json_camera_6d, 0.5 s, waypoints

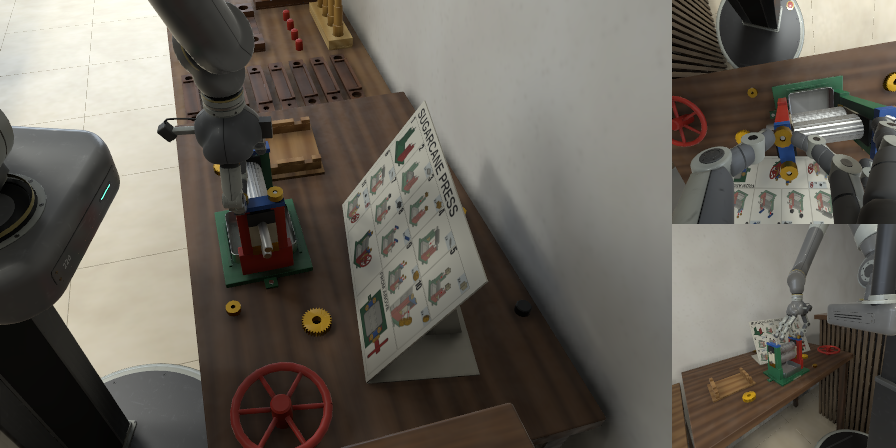R -161 -50 917, -1 68 73, -5 -73 68, 19, tips 0 -24 174, 30 115 164, 0 18 177, -30 115 165. Base. Camera 845, 0 -69 -73
{"arm": {"position": [-0.161, -0.050, 0.917], "rotation": [-0.999, 0.033, -0.038, -0.050, -0.730, 0.682], "gripper": 0.019, "thumb": [0.000, -0.024, 0.174], "index": [0.030, 0.115, 0.164], "middle": [0.000, 0.018, 0.177], "ring": [-0.030, 0.115, 0.165]}, "base": [0.000, 0.000, 0.000]}

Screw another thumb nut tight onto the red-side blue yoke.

{"arm": {"position": [-0.161, -0.050, 0.916], "rotation": [-0.991, -0.100, 0.087, 0.133, -0.722, 0.679], "gripper": 0.004, "thumb": [0.000, 0.002, 0.163], "index": [0.030, 0.099, 0.174], "middle": [0.000, -0.023, 0.153], "ring": [-0.030, 0.099, 0.174]}, "base": [0.000, 0.000, 0.000]}
